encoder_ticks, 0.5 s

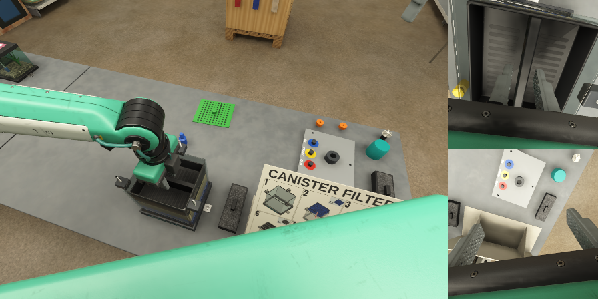R joints -3 124 16 103 126 -93 19, 457 -472 463, 0 0 -100, 1 -100 0, 110. L joints 96 31 -107 130 -95 77 -19, 388 81 145, 0 1 -100, 88 -48 -1, 28. Torso joints 654. Base. Camera 125 -15 633, 55 -11 -83, -19 -98 0
2019,3458,2230,3218,3480,988,2266,110,3138,2398,834,3528,967,2920,1828,28,654,0,0,2048

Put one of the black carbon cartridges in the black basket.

2209,3271,2040,3372,3317,972,2132,51,3237,2481,916,3543,1118,2986,1745,28,655,0,0,2048
